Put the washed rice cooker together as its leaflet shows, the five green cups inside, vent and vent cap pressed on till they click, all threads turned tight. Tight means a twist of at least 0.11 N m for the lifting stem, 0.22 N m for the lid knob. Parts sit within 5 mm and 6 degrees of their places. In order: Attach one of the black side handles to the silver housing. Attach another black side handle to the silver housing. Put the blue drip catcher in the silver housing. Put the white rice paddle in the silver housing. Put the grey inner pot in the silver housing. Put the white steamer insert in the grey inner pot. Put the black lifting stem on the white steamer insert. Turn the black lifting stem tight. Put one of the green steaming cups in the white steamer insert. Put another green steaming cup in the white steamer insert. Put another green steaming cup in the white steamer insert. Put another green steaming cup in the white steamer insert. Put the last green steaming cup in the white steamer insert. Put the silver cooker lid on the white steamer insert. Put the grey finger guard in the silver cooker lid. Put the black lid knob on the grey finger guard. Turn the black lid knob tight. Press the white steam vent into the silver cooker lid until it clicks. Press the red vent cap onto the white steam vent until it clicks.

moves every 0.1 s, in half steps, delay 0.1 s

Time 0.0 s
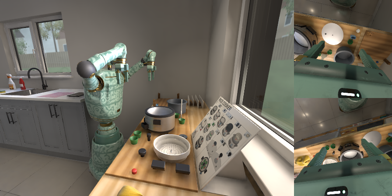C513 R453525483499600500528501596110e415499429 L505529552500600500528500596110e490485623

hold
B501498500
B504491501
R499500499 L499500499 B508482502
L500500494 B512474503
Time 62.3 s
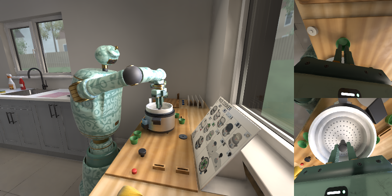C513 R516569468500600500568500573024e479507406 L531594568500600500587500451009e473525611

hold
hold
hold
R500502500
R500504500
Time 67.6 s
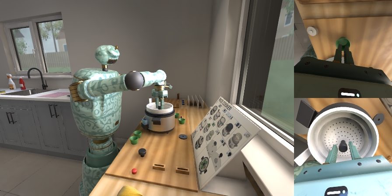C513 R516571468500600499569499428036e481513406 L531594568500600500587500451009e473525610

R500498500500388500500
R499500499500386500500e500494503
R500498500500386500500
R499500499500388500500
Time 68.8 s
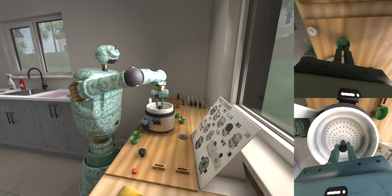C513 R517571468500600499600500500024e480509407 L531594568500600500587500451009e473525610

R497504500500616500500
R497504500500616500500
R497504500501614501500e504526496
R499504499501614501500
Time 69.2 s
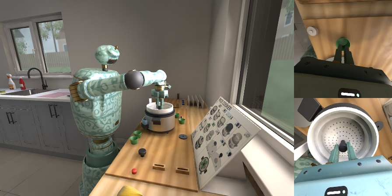C513 R516571468500600499567499425024e481512406 L531594568500600500587500451009e473525610

R499504499500616500500
R499504501500616500500
R499504501501616499500
R499504501501614499500e503530497
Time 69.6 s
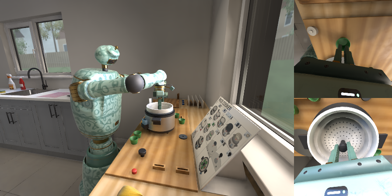C513 R516571468500600499488499401024e481516406 L531594568500600500587500451009e473525611

R499504499500614500500
R500504500501616501500
R500504500503616500500
R500504500501614499500
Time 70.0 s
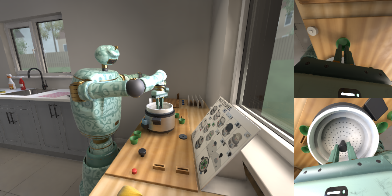C513 R516571468500600499412499452024e482522406 L531594568500600500587500451009e473525610

R500504500500614500500
R500504500501616499500e502536504
R500504500501616499500
R499504501500614500500
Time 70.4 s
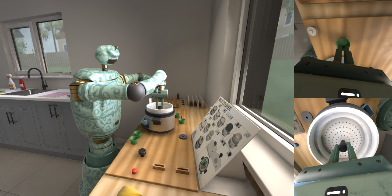C513 R516571468500600499403500524024e482526406 L531594568500600500587500451009e473525610

R499504501500614500500
R500504500500608500500
R500504500500568500500
R500504500500526500500
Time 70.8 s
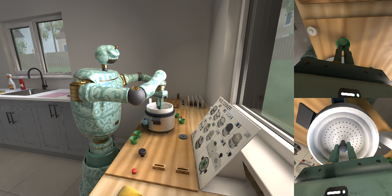C513 R516571469500600499448501585024e482532408 L531594568500600500587500451009e473525610

hold
hold
R500502500500454500512
R500500500500406500500
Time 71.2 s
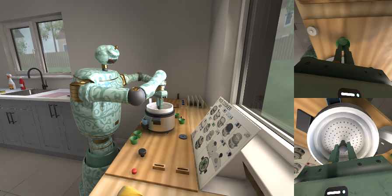C513 R516571469500600499449501586025e482533408 L531594568500600500587500451009e473525610

R500498500501388499500
R499496499501388499500
R499496499500386500500e500478494
R500498500500386500500
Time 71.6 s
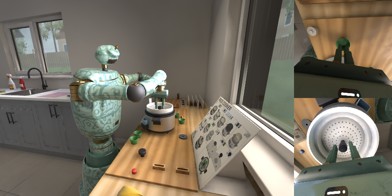C513 R516571468500600499402500520036e482527406 L531594568500600500587500451009e473525610

R500500500500386500500
R499498499500388500500
R497498500500388500500
R500498500501388499500
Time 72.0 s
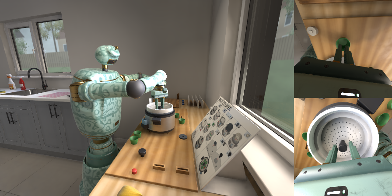C513 R516571468499600499420499440036e482522406 L531594568500600500587500451009e473525611

R500498500501388499500
R499500499500386500500
R497500500500386500500
R499498501500386500500
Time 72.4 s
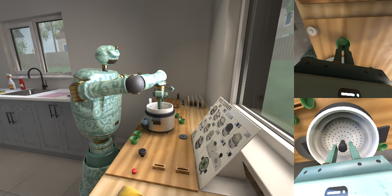C513 R516571468499600499491499400036e482517406 L531594568500600500587500451009e473525611

R500498500500386500500e497488500
R500498500500386500500
R499500499500388500500
R499500499501388499500
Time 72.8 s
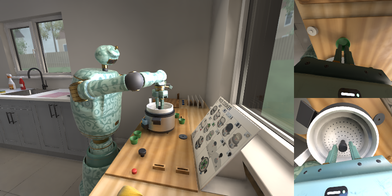C513 R516571468499600499569500428036e481513406 L531594568500600500587500451009e473525611

R500498500501388499500
R500498500500386500500
R499498501500386500500
R497498500500386500500
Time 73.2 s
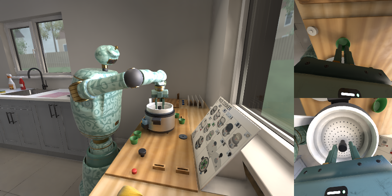C513 R517571468500600499600500503036e480510406 L531594568500600500587500451009e473525610

R497498500500386500500
R499500499500402500475
R500500500500482500500
R500502500500566500500e503514497
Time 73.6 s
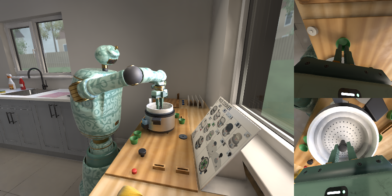C513 R516571468500600499573501568024e480507407 L531594568500600500587500451009e473525610

R500502500500606500500
R499504499500614500500
R497504500500616500500
R497504500500614500500
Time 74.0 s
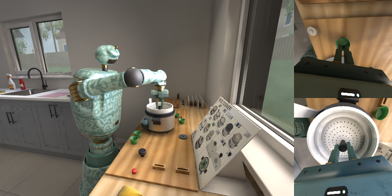C513 R516571468500600499600500500024e480509407 L531594568500600500587500451009e473525610

R500504500500614500500
R500504500500614500500e503524494
R499504499500614500500
R499504499500614500500
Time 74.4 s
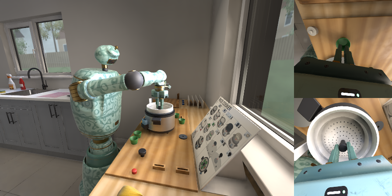C513 R516571468500600499567499425024e481512406 L531594568500600500587500451009e473525610

R497504500500616500500
R500504500500616500500
R500504500500614500500
R500504500500614500500
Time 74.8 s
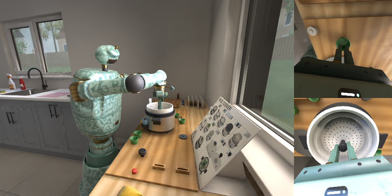C513 R516571468500600499478499403024e482517406 L531594568500600500587500451009e473525610

R499504499500614500500e503532497
R499504499501614499500
R500504500500616500500
R500504500500614500500
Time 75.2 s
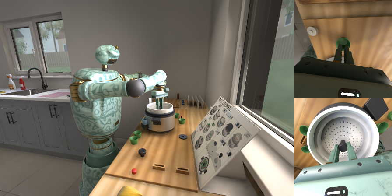C513 R516571468500600499418499443024e482521406 L531594568500600500587500451009e473525611

R499504501501614499500
R500504500500614500500
R499504501500614500500
R497504500501616499500
